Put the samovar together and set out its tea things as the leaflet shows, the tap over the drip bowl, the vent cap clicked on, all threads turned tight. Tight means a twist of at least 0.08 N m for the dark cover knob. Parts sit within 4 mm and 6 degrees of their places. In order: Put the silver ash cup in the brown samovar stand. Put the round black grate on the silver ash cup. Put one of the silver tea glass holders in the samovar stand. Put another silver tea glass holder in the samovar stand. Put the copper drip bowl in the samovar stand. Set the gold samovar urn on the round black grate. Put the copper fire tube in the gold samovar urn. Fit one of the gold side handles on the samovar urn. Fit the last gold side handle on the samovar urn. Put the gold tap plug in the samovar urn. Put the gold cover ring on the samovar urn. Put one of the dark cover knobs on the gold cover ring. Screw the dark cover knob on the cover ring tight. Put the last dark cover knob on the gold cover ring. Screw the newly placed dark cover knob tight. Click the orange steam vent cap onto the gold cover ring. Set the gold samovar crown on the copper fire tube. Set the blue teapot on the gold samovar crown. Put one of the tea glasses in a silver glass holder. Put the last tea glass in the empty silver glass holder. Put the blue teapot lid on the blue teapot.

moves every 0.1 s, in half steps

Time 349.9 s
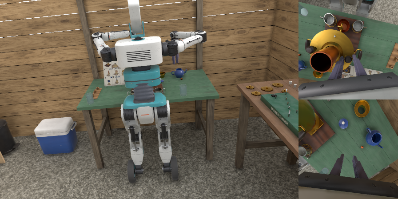C526 R548664769500600500573500568035e596595712 L457648749501600500410501456035e383582734

L500500500498396500500e500478494
L500500500498404500500
L500500500500440500500
hold
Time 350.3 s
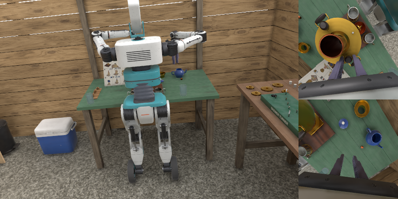C526 R548663769500600500573500568035e596595712 L457648749501600500455500411035e383578733

L500500500
L500500500500500500488
hold
hold
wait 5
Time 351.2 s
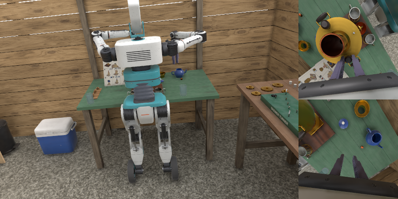C526 R548664769500600500573500568035e596595712 L457648749501600500456500410027e383578733

hold
hold
L500500500500502500500
L500500500500516500494
L500500500500534500500
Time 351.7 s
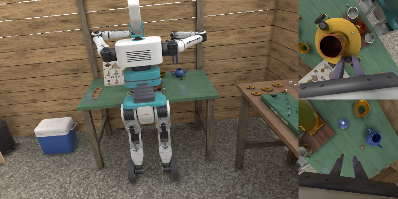C526 R548664769500600500573500568035e596595712 L457648749500600500452500413027e383578733

L500500500500566500500
L500500500500594500500
L500500500500608500500e498514504
L500500500502610500500
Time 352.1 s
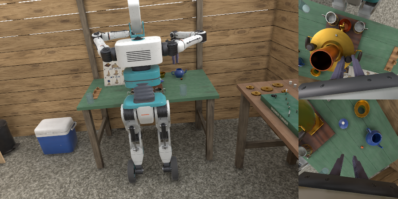C526 R548663769500600500573500568035e596595712 L457648749500600499409500458027e383582734

L500500500502610498500
L500500500500610498500
L500500500500610500500e498512502
L500500500502610500500
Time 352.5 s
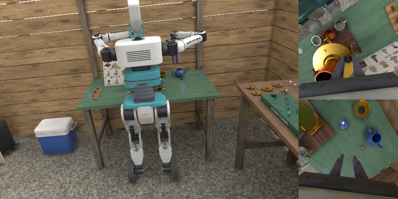C526 R548664769500600500573500568035e596595712 L457648749500600500412500548027e383585735

L500500500502610498500
L500500500500610500500
L500500500500610500500e500508502
L500500500500610500500
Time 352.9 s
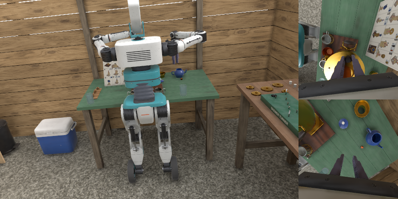C526 R548663769500600500573500568035e596595712 L457648749501600500476501597027e383588736

L500500500502610500500
L500500500502602500500
L500500498500566500500
hold
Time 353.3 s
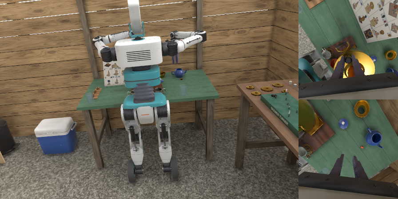C526 R548664769500600500573500568035e596595712 L457648750500600500534500594027e383591736

hold
hold
L500500500500500500500
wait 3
L500500500500500500510
L500500500500500500508
hold
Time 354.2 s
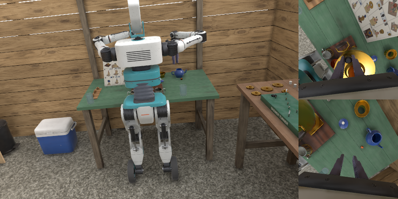C526 R548664769500600500573500568035e596595712 L457648750500600500534500594027e384591736

hold
hold
hold
L500500498
L500500492
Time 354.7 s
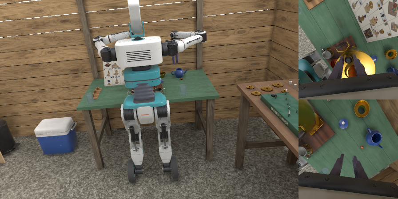C526 R548664769500600500573500568035e596595712 L457648750500600500534500594035e383591736

L500500490
L498500492
L498500492
L496500490
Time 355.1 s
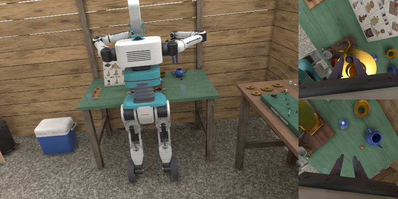C526 R548664769500600500573500568035e596595712 L457648748500600500534500594035e383591736

L496500490
L498500494498502500500
hold
L500500504
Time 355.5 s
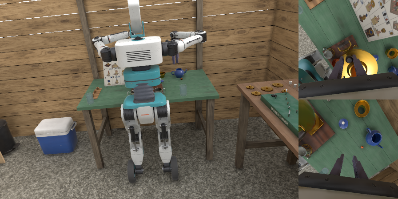C526 R548664769500600500573500568035e596595712 L456648747501600500535500594035e382591736

L502500506
hold
hold
L500500502
hold
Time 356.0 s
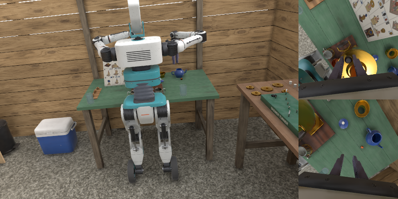C526 R548664769500600500573500568035e596595712 L457648748500600499535500594035e383591736

hold
L502500502
L502500506
L502500506
L502500506
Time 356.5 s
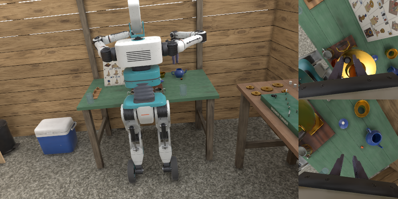C526 R548664769500600500573500568035e596595712 L457648749500600499535500594035e383591736

L502500506
L502502506
hold
L500500500
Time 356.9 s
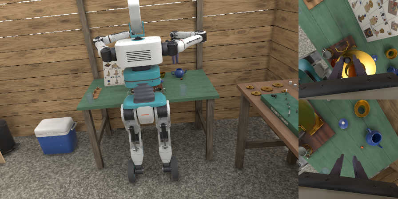C526 R548663769500600500573500568035e596595712 L457648750500600499535501594035e384591737

L498500496
L498500492
hold
hold
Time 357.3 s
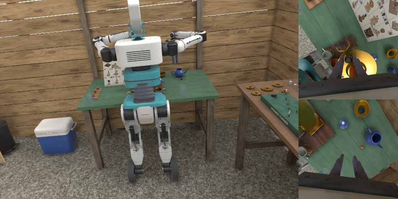C526 R548663769500600500573500568035e596595712 L457648749501600500535500594035e383591736

hold
R504510504 L500486500
R508520512500502500500 L500472500
R514538522500506500500 L498460500
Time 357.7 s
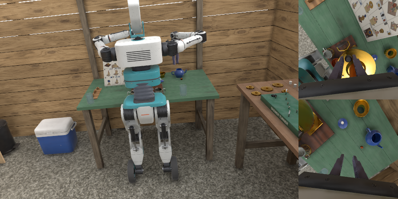C526 R549666770500600500574500567035e596596712 L457645749501600500535500594035e384590736

R520558530500512500503 L490456498
R528574542502532500500 L468466496
R535586550502554500500 L440480493
R537590554500566500500 L410498489e418504457
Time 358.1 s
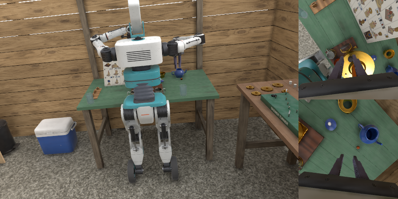C526 R553678777500600500584500553037e593601716 L452638748501600500535500594035e378587733

R537590554500570498500 L390516485500498500500
R532580546502560498500 L384532483500486500500
R526564538504544500500 L384546481500472500500
R518544526502526500500 L388554479498462502500
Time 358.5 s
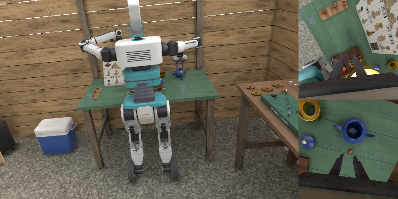C526 R561698789500600499600500507038e587609722 L426644744502600500525499597035e356593717

R510526514502514500500 L392560477498454502500
R504512508 L394564477500448502500
L394564477500444502500
L394564477500442502500
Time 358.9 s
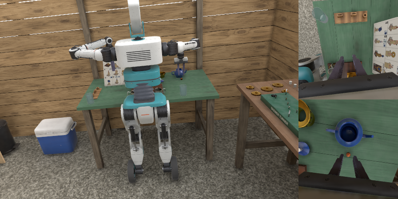C526 R563702791500600500600500501038e586611723 L402658739501600500487500599035e341600695

L394566477500444502500
L394564475500448500500
L396560475500452500500
L406552479500462502500
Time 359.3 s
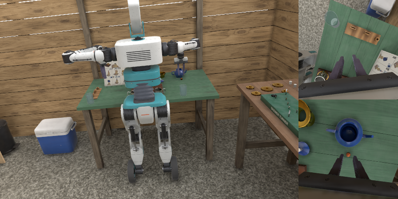C526 R563702791500600500600500501038e586611723 L379672733501600501449500586035e336601671

L420544481500472502500
L444530487500482502500
L466516492500490500500
L484508498
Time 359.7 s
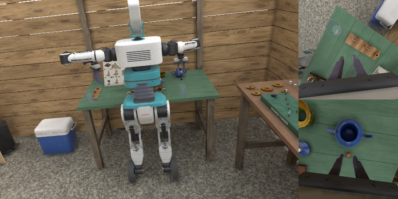C526 R563702791500600500600500501038e586611723 L366679730501600500436500577035e336600662

L496502500
hold
hold
hold
hold
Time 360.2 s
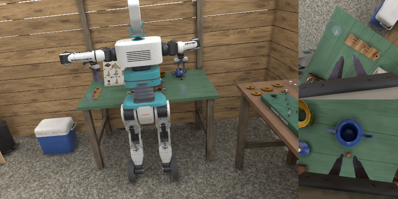C526 R563702791500600500600500501038e586611723 L366679730501600500436500577035e336600662

hold
R498500502
hold
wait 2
R502506498
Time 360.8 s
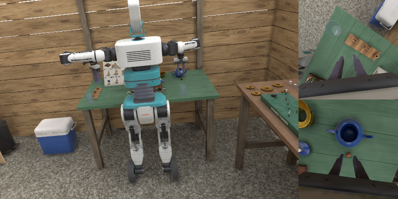C526 R562702791500600500600500501038e585611723 L366679730501600500436500577035e336600662

R502514498
R502528498
R502538498
R500542498
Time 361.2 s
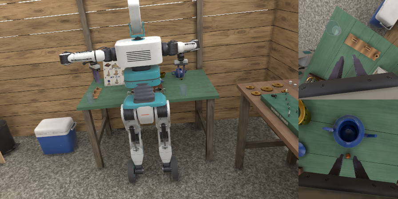C526 R563708790500600500600500501038e585614723 L366679730501600500436500577035e336600662

R500538500
R500530500
R500520500
hold
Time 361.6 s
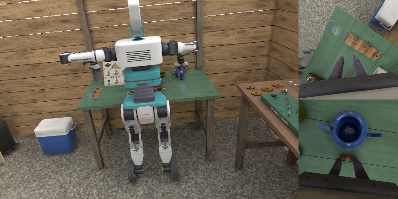C526 R563714790500600500600500501038e583617724 L366679730501600500436500577035e336600662

hold
R502498502500500500462
hold
R500500500
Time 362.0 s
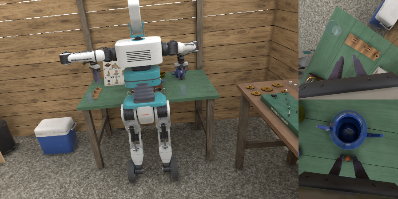C526 R563714791500600500600500501034e583617724 L366679730501600500436500577035e336600662

hold
hold
R500500500
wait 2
R500488500
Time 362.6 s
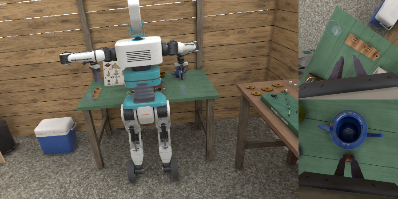C526 R563714790500600500600500501019e583617724 L366679730501600500436500577035e336600662

R498474500
R494462494e512474498
R488458484
R474448468
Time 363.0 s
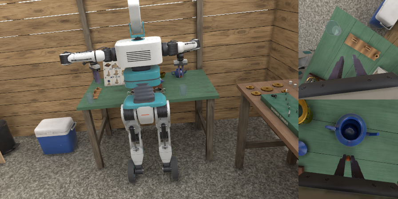C526 R561706788500600501600500501019e586612723 L366679730501600500436500577035e336600662

R459438450
R447428437498492500500
R439422429498480500500
R437422427498460500500
